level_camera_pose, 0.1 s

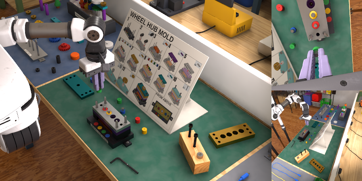R -129 842 1043, 0 100 0, -80 0 -60, 9. Base. Camera 1861, 0 64 77, 100 0 0
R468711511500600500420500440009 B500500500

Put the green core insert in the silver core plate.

R474707500500600500420499440000
